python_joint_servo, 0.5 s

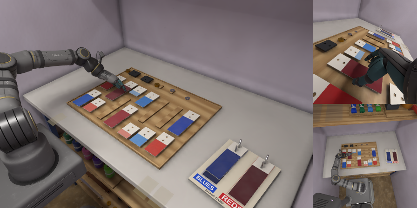R joints -76 72 -71 88 24 54 116, 544 134 44, 44 -2 -90, -2 -100 1, 44, tips 12 1 104, 12 78 106, 5 37 62. Torso joints 515. Base. Camera -22 -612 651, 58 53 -62, 65 -76 -4
arm.servo_j([-1.335, 1.251, -1.239, 1.531, 0.419, 0.944, 2.030])
arm.gripper.move(0.044)
arm.move_thumb(0.012, 0.001, 0.104)
arm.move_index(0.012, 0.078, 0.106)
arm.move_middle(0.005, 0.037, 0.062)
torso.move(0.515)
base.move(0.000, 0.000, 0.000)

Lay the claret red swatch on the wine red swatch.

arm.servo_j([-1.323, 1.284, -1.212, 1.524, 0.433, 0.920, 2.051])
